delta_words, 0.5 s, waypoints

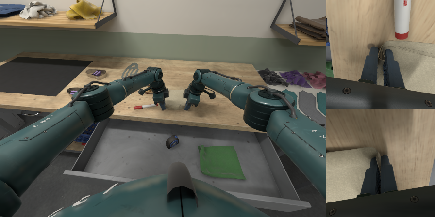R 128 516 509, -20 98 6, -8 4 -100, 3. L 3 516 518, 21 98 3, 11 -5 99, 10. Base. Head 6 46. Camera 1186, 0 72 70, 100 0 0

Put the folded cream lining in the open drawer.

R right 1 down 2 tipaway 0 close 3 L left 1 up 2 near 2 tipaway 0 open 24 B500500500 E500500
